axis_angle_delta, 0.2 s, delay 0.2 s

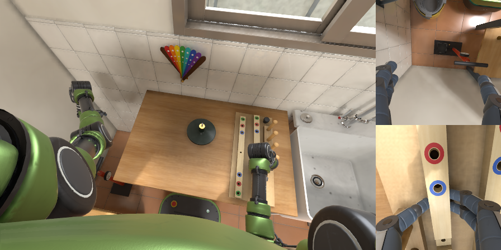R 372 -298 29, 1 0 -100, 0 100 0, 25, tips 0 -20 144, 12 23 146, -12 23 146. L 442 593 63, 0 0 -100, -100 0 0, 126, tips 0 75 145, 12 -74 147, -12 -74 147. Camera 97 13 908, 46 9 -88, 19 -98 0

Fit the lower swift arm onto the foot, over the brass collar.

right position: 0.0 0.1 5.5; rotation: 0.30 -0.95 0.00 6.2; gripper: 1.1; thumb: 0.0 2.8 -1.4; index: 0.0 -2.6 -1.0; middle: 0.0 -2.7 -1.1
left position: 0.0 0.0 0.0
